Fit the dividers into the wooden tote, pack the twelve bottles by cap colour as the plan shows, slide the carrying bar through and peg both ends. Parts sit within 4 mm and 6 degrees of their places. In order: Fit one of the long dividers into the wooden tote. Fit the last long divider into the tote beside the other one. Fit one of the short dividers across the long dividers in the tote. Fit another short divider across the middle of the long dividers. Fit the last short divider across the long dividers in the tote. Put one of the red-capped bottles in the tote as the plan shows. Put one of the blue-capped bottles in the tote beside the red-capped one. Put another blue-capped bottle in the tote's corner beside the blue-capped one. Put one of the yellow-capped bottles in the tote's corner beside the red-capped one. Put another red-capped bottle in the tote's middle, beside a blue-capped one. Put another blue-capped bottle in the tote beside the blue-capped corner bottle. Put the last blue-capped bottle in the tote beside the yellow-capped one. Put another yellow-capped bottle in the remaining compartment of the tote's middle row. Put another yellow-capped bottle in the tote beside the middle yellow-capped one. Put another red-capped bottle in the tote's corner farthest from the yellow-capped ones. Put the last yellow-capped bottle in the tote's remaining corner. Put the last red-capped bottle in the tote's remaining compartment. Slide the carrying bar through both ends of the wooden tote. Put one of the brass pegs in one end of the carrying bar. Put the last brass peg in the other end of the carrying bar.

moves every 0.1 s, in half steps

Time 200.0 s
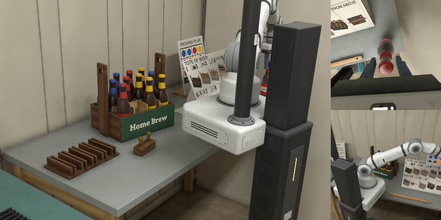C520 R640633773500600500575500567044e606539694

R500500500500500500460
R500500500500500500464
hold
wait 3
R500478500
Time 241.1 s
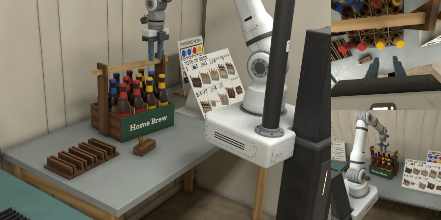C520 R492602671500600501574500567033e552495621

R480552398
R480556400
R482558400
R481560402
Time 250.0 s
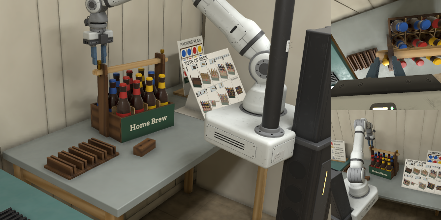C520 R436600653500600500575500567030e519517619

R500446500500500500540
R500426500500500500540
R500416500500500500540
R500416500500500500540
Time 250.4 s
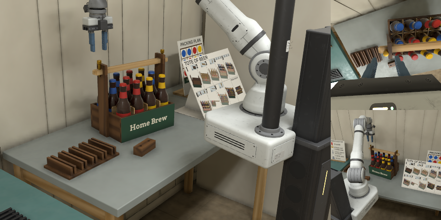C520 R436585653500600500575500567048e521515618

R500430500500500500540
R500452500500500500540
R500474500500500500538
R500488500
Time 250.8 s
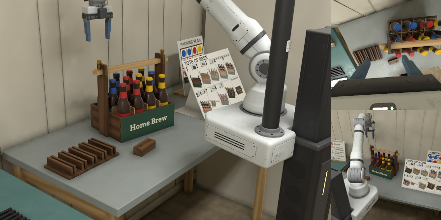C520 R436576653500600500575500567084e522514617

hold
hold
hold
hold
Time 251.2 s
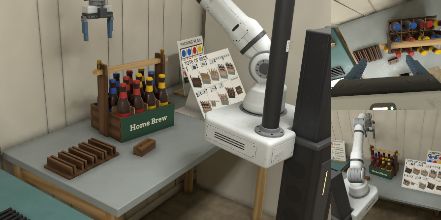C520 R436576653500600500575500567100e522514617

hold
hold
hold
hold
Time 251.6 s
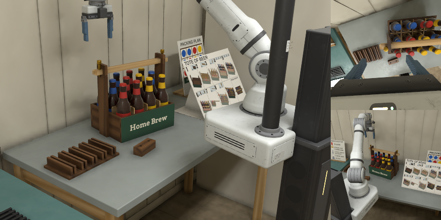C520 R436576653500600500575500567100e522514617

hold
hold
hold
hold
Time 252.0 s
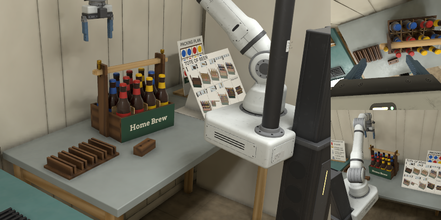C520 R436576653500600500575500567100e522514617

done
